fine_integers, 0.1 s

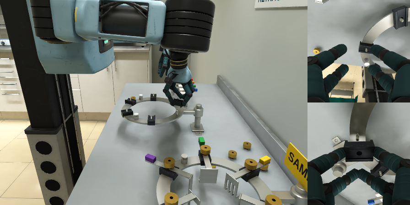R 369 36 147, 9 15 -98, -86 51 0, 34, tips 18 -24 130, 19 26 131, -19 5 125, -19 -6 125. L 313 210 199, -24 -4 -97, 16 -99 0, 34, tips 18 25 131, 19 -25 131, -19 -25 131, -19 24 131. Base. Camera 289 -721 452, -2 92 -39, 100 2 0
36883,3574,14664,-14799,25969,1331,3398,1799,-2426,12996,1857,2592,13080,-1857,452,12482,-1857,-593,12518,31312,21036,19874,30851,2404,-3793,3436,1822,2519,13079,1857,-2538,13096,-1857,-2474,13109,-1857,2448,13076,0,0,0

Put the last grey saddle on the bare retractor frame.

36850,3226,14111,-14758,26174,1265,1932,1814,335,11917,1857,-1511,10974,-1857,-1206,11479,-1857,1105,11518,31326,21043,19870,30854,2406,-3795,3397,1822,2512,13082,1857,-2540,13079,-1857,-2511,13116,-1857,2398,13074,1,0,2
